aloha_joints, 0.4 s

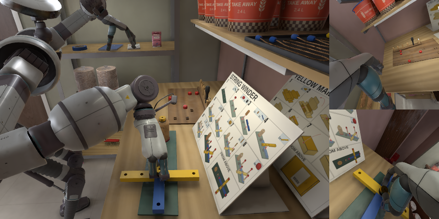R joints -21 72 57 120 47 -115 109, 420 -718 954, 1 0 -100, -26 -97 0, 8, tips 19 37 134, 32 76 136, 9 55 87. L joints 148 38 -81 134 87 -97 96, 508 15 1203, 0 0 -100, -100 0 0, 119, tips 21 14 152, 30 -130 154, 6 -130 154. Torso joints 397. Camera 270 -1134 1406, 35 81 -47, 91 -41 -2
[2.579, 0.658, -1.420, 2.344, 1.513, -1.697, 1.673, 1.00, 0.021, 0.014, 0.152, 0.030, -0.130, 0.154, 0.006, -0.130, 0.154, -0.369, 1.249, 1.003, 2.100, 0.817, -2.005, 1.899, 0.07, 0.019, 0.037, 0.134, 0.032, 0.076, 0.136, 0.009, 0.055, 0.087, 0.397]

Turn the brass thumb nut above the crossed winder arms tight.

[2.579, 0.658, -1.420, 2.343, 1.512, -1.697, 1.672, 1.00, 0.021, 0.014, 0.152, 0.030, -0.130, 0.154, 0.006, -0.130, 0.154, -0.369, 1.251, 1.002, 2.099, 0.817, -2.005, 1.900, 0.00, 0.025, 0.035, 0.133, 0.026, 0.079, 0.135, 0.009, 0.055, 0.087, 0.397]
